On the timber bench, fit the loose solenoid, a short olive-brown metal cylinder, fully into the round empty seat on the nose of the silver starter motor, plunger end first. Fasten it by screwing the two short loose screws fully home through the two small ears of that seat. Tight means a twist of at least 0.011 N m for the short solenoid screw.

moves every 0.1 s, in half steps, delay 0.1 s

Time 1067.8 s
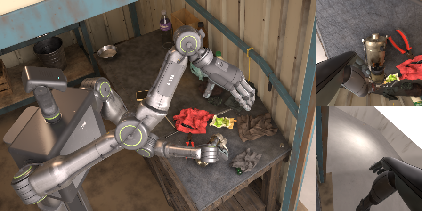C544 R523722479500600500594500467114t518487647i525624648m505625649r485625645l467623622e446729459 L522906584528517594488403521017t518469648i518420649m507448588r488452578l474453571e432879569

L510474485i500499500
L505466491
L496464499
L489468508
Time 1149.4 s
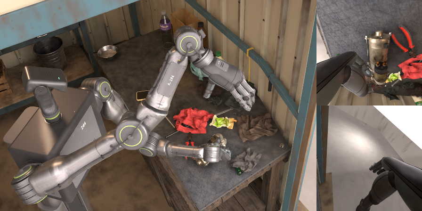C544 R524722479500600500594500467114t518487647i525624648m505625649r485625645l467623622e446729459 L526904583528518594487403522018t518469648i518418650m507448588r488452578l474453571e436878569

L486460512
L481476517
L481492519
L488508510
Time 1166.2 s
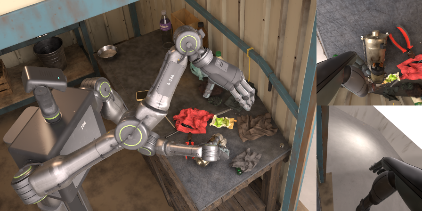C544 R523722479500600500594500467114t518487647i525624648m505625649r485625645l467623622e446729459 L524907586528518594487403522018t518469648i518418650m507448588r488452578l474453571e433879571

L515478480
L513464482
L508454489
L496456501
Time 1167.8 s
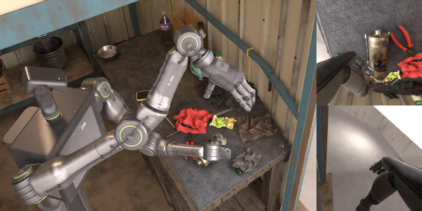C544 R524722479500600500594500467114t518487647i525624648m505625649r485625645l467623622e446729459 L525904585528518594487403522018t518469648i518418649m507448588r488452578l474453571e435878571

L486514510i499500500
L493510503i500502500
L503504494i500503500
L511492483
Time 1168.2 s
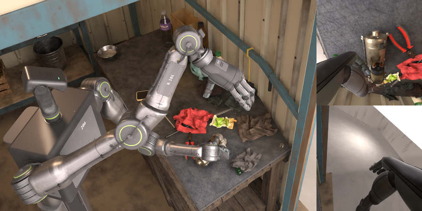C544 R523722479500600500594500467114t518487647i525624648m505625649r485625645l467623622e446729459 L524907586528518594487403522018t518469648i518418649m507448588r488452578l474453571e433879571

L517478480
L513464482i500501500
L508456489
L496456501
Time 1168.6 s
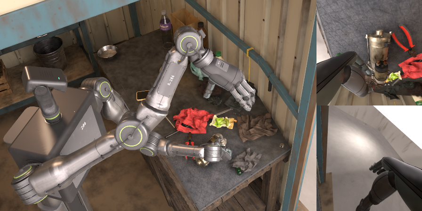C544 R524722479500600500594500467114t518487647i525624648m505625649r485625645l467623622e446729459 L526903583528518594487403522018t518469648i518419649m507448588r488452578l474453571e436877569

L486460512
L481476517
L479490517
L486508510
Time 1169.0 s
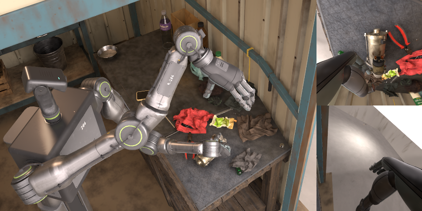C544 R523722479500600500594500467114t518487647i525624648m505625649r485625645l467623622e446729459 L524898586528518594487403522018t518469648i518419649m507448588r488452578l474453571e435878572

L496516499
L505518491
L508516487
L506516489i499496501
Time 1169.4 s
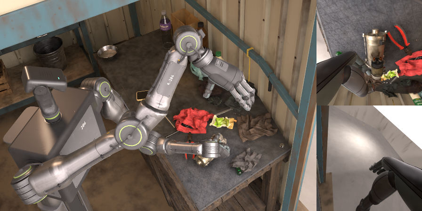C544 R523722479500600500594500467114t518487647i525624648m505625649r485625645l467623622e446729459 L525901585528518594487403522015t518469648i518424648m507448588r488452578l474453571e435878571

L501518494i499494501
L496520501i499494501
L491520509
L486518512i500497500
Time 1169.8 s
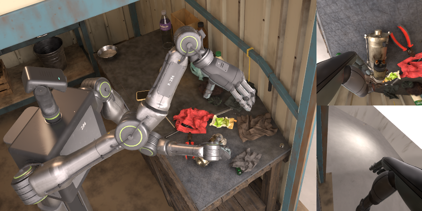C544 R524722479500600500594500467114t518487647i525624648m505625649r485625645l467623622e446729459 L525905585528518594487403522018t518469648i518418650m507448588r488452578l474453571e435878571

L486514510i500499500
L493510503i500501500
L503504492i500502500
L511492483
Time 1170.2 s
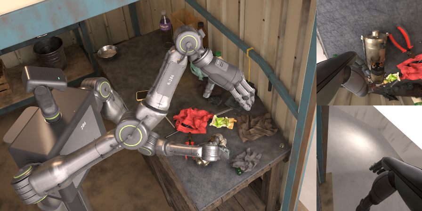C544 R523722479500600500594500467114t518487647i525624648m505625649r485625645l467623622e446729459 L524907586528518594487403522018t518469648i518418650m507448588r488452578l474453571e433879571

L515480480
L513478484
hold
hold
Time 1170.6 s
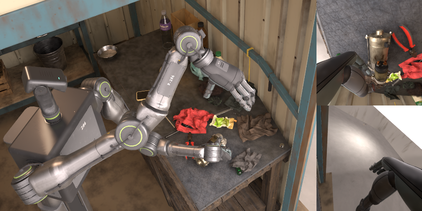C544 R524722479500600500594500467114t518487647i525624648m505625649r485625645l467623622e446729459 L526904584528518594487403522018t518469648i518418650m507448588r488452578l474453571e436878569

hold
hold
hold
L498482498
L498468498
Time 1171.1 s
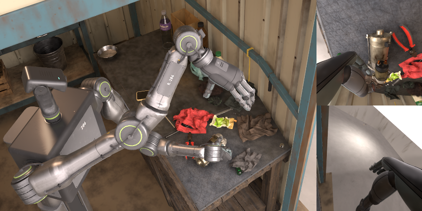C544 R523722479500600500594500467114t518487647i525624648m505625649r485625645l467623622e446729459 L526904584528518594487403522018t518469648i518418650m507448588r488452578l474453571e436878569

L493458503
L486462512
L481476517
L479490519
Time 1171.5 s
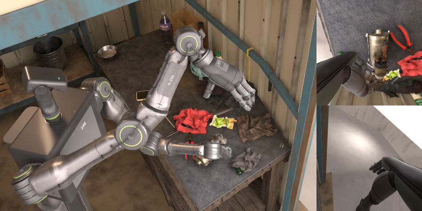C544 R524722479500600500594500467114t518487647i525624648m505625649r485625645l467623622e446729459 L526899585528518594487403522018t518469648i518418650m507448588r488452578l474453571e436878571

L486506510
L496516499
L505518491
L508518487
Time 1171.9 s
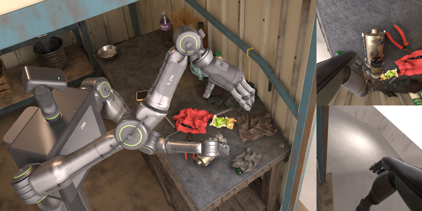C544 R523722479500600500594500467114t518487647i525624648m505625649r485625645l467623622e446729459 L524900586528518594487403522016t518469648i518422649m507448588r488452578l474453571e435878572

L506516489
L501518494i499494501
L496520501i499494501
L489520508i499495501
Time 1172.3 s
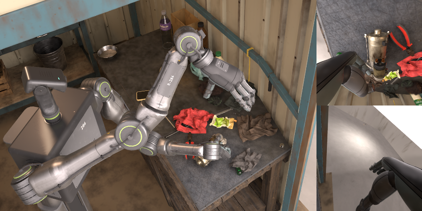C544 R524722478500600500594500467114t518487647i525624648m505625649r485625645l467623622e446729459 L525903585528518594487403522017t518469648i518421649m507448588r488452578l474453571e435878570

L486518512i499496500
L486514510i500499500
L493510503i500501500
L503504492i500502500
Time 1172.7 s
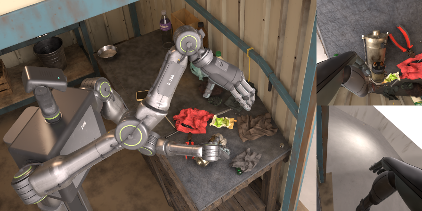C544 R523722479500600500594500467114t518487647i525624648m505625649r485625645l467623622e446729459 L524906586528518594487403522019t518469648i518417650m507448588r488452578l474453571e433879571

L511492483
L517478478
L513464484
L507456491
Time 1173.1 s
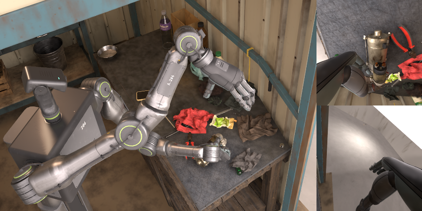C544 R524722479500600500594500467114t518487647i525624648m505625649r485625645l467623622e446729459 L526905584528518594487403522018t518469648i518418650m507448588r488452578l474453571e436878569

L496456501
L486460510
L481476517
L479492517
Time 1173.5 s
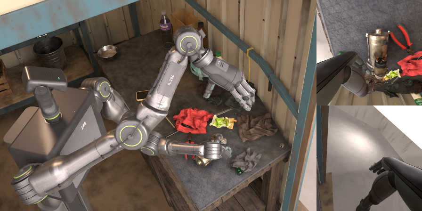C544 R524722479500600500594500467114t518487647i525624648m505625649r485625645l467623622e446729459 L526899584528518594487403522018t518469648i518418650m507448588r488452578l474453571e436878571

L486508510
L496516499
L505516491
L508516487i500499500
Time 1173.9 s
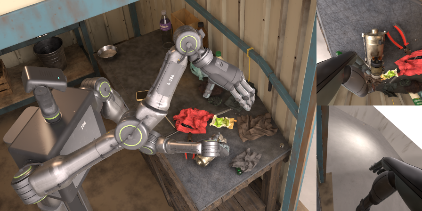C544 R523722479500600500594500467114t518487647i525624648m505625649r485625645l467623622e446729459 L524900586528518594487403522016t518469648i518422649m507448588r488452578l474453571e435878572

L508516489
L503518496i499494501
L495520503
L489520508i499496501
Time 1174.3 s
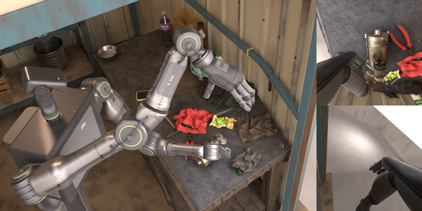C544 R524722478500600500594500467114t518487647i525624648m505625649r485625645l467623622e446729459 L525903585528518594487403522017t518469648i518420649m507448588r488452578l474453571e435878570

L486518510i499498500
L486514510
L493510503i500501499
L503504494i500502500
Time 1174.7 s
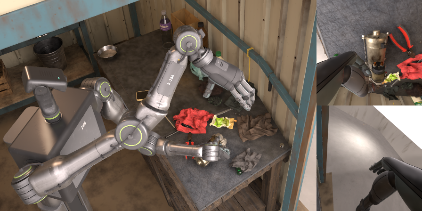C544 R523722479500600500594500467114t518487647i525624648m505625649r485625645l467623622e446729459 L524906586528518594487403522019t518469648i517418649m507448588r488452578l474453571e433879571

L513492484
L515476478
L513462482
L506456489
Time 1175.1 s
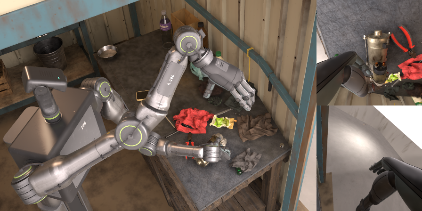C544 R524722479500600500594500467114t518487647i525624648m505625649r485625645l467623622e446729459 L526905584528518594487403522018t518469648i518419650m507448588r488452578l474453571e436878569

L496456501
L486462512
L481476517
L481492519
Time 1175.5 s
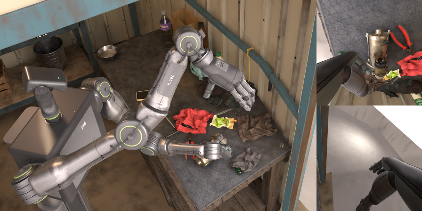C544 R523722479500600500594500467114t518487647i525624648m505625649r485625645l467623622e446729459 L526899584528518594487403522018t518469648i518419650m507448588r488452578l474453571e436878571

L488506510
L496516499
L503518490
L506516487
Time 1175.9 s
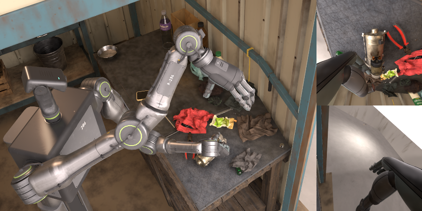C544 R523722479500600500594500467114t518487647i525624648m505625649r485625645l467623622e446729459 L524900586528518594487403522017t518469648i518421649m507448588r488452578l474453571e435878572

L506516489i500496500
L501518494i500494501
L496520501i500494501
L489520508
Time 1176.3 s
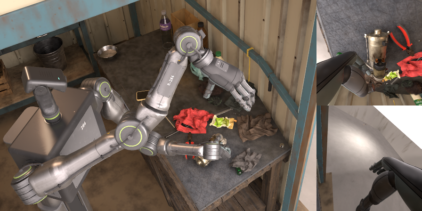C544 R524722478500600500594500467114t518487647i525624648m505625649r485625645l467623622e446729459 L525903585528518594487403522017t518469648i518421649m507448588r488452578l474453571e435878570

L486518512i499497500
L486514510i499500500
L493510503i500501500
L503504492i500502500
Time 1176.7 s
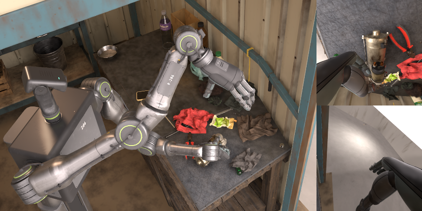C544 R523722479500600500594500467114t518487647i525624648m505625649r485625645l467623622e446729459 L524906586528518594487403522019t518469648i518417650m507448588r488452578l474453571e433879571

L513492484
L517476478
L513464484
L505456491
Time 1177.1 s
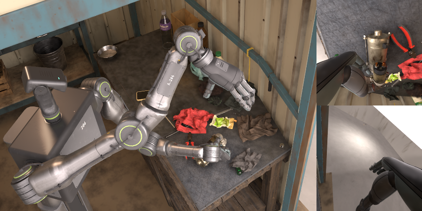C544 R524722479500600500594500467114t518487647i525624648m505625649r485625645l467623622e446729459 L526905584528518594487403522018t518469648i518419650m507448588r488452578l474453571e436878569

L496456501
L486460510
L481476517
L479492517
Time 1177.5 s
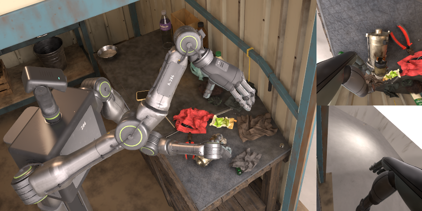C544 R523722479500600500594500467114t518487647i525624648m505625649r485625645l467623622e446729459 L526899584528518594487403522018t518469648i518419650m507448588r488452578l474453571e436878571

L488508510
L496516499
L505518491
L508516487
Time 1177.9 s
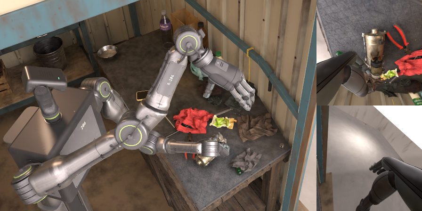C544 R523722479500600500594500467114t518487647i525624648m505625649r485625645l467623622e446729459 L524900586528518594487403522017t518469648i518421649m507448588r488452578l474453571e435878572

L508516489
L503518496i499494501
L495520503
L489520508i499496500
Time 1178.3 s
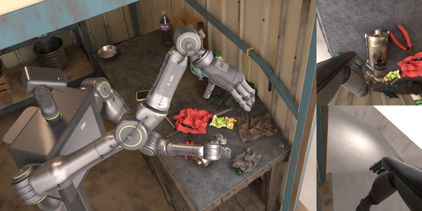C544 R524722478500600500594500467114t518487647i525624648m505625649r485625645l467623622e446729459 L525903585528518594487403522017t518469648i518420649m507448588r488452578l474453571e435878570

L486516512
L486514510
L493508503i500501500
L503504492
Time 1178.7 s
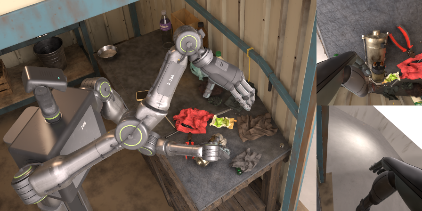C544 R523722479500600500594500467114t518487647i525624648m505625649r485625645l467623622e446729459 L524906586528518594487403522019t518469648i518418649m507448588r488452578l474453571e433879572

L511492483i500502500
L515480480i500501500
L513480484
hold
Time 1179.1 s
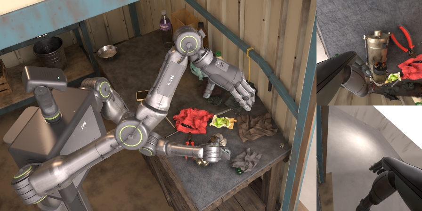C544 R524722479500600500594500467114t518487647i525624648m505625649r485625645l467623622e446729459 L526905584528518594487403522018t518469648i518419649m507448588r488452578l474453571e436878570

hold
hold
L498480498
L498466498
